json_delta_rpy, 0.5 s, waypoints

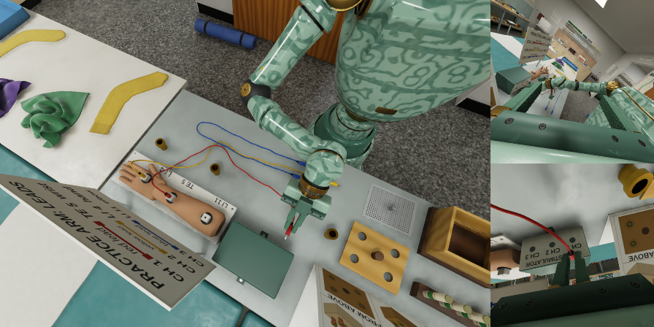R 563 -226 118, 66 -15 -74, 25 97 2, 11. L 497 118 417, -17 -98 -7, -89 12 44, 110. Base. Camera 656 -313 737, -36 -12 -93, -24 97 -3

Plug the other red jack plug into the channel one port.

{"right": {"position": {"x": 4.4, "y": -1.0, "z": -12.0}, "rotation": {"roll": 0.1, "pitch": -0.2, "yaw": -0.2}, "grip": 0.00}, "left": {"position": {"x": -0.2, "y": -0.4, "z": 1.0}, "rotation": {"roll": 0.0, "pitch": 0.1, "yaw": -0.1}}, "base": {"forward": 0.3, "left": -0.5, "turn_left": 0.0}}
